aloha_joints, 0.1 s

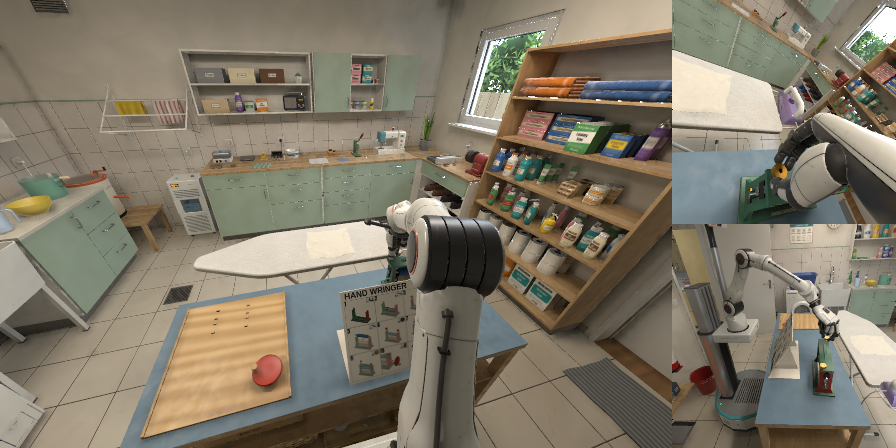R joints 21 23 95 -27 32 21, 703 -255 208, 0 0 -100, 82 -57 0, 22, tips 22 46 176, 34 89 178, 9 88 177, -15 61 80, -31 60 72. Torso joints 587. Base. Camera 30 136 816, 83 -18 -53, -21 -98 0
[0.359, 0.405, 1.653, -0.477, 0.552, 0.364, 0.16, 0.022, 0.046, 0.176, 0.034, 0.089, 0.178, 0.009, 0.088, 0.177, -0.015, 0.061, 0.080, -0.031, 0.060, 0.072, 0.587, 0.000, 0.000, 0.000]

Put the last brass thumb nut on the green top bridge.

[0.359, 0.408, 1.657, -0.480, 0.544, 0.373, 0.05, 0.023, 0.055, 0.174, 0.033, 0.083, 0.176, 0.009, 0.085, 0.176, -0.014, 0.061, 0.079, -0.031, 0.060, 0.072, 0.587, 0.000, 0.000, 0.000]
